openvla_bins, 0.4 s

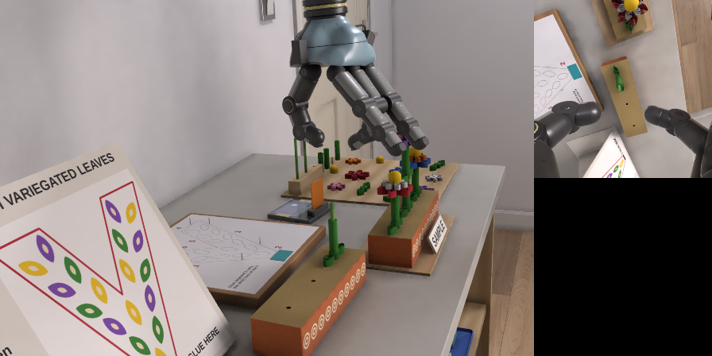R 98 -48 893, 11 96 24, 68 11 -72, 49, tips 0 -37 160, 30 118 163, 0 35 162, -30 124 157. Camera 442, -7 -95 -29

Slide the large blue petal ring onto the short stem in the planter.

165 83 166 128 126 127 85 128 128 128 128 131 126 128 128 128 128 128 128
